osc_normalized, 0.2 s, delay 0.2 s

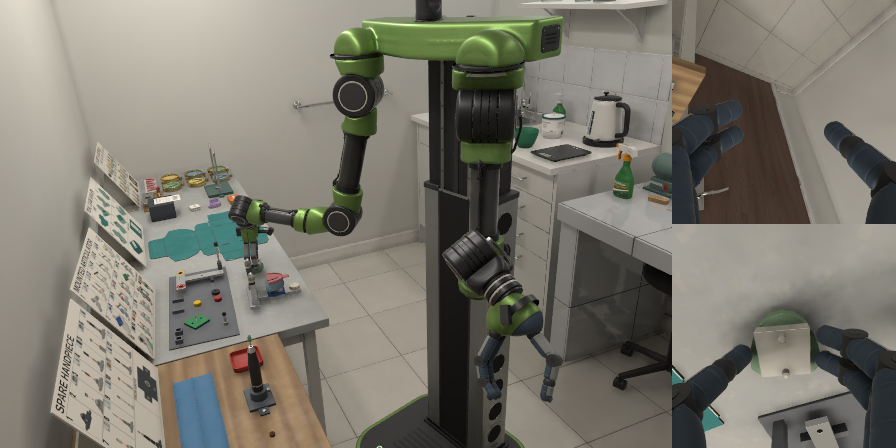R 289 -616 841, 0 0 -100, 58 81 0, 52, tips 0 -35 145, 12 34 146, -12 34 146. L 388 561 1093, 41 46 -79, -38 87 31, 67, tips 0 42 145, 12 -42 147, -12 -41 147. Base. Camera 986 983 1705, -50 -77 -40, -81 58 -8

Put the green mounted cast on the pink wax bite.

[0.000, 0.000, 0.000, 0.000, 0.000, 0.000, 0.36, 0.000, 0.011, 0.000, 0.000, -0.009, 0.000, 0.000, 0.000, 0.000, 0.000, 0.000, 0.000, 0.000, 0.000, 0.000, -0.07, 0.000, 0.000, 0.000, 0.000, 0.000, 0.000, 0.000, 0.000, 0.000, 0.000, 0.000, 0.000]
